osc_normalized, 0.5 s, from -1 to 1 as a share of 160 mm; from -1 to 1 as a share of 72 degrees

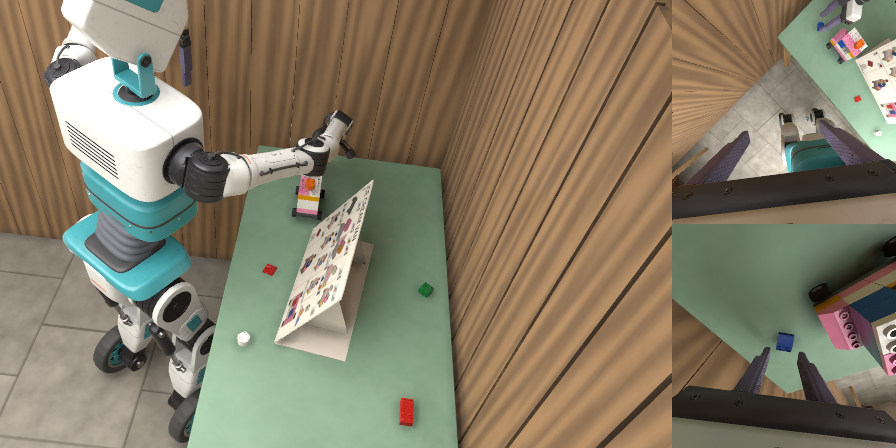R 619 -97 790, 5 40 -91, -99 13 1, 50. L 272 137 1195, 0 0 -100, 0 -100 0, 128. Base. Camera -621 -1004 2182, 58 36 -74, 62 -78 11

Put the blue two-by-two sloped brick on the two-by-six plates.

[0.001, -0.002, -0.012, 0.000, -0.001, -0.007, 0.22, 0.000, 0.000, 0.000, 0.000, 0.000, 0.000, -1.00, 0.000, 0.000, 0.000]
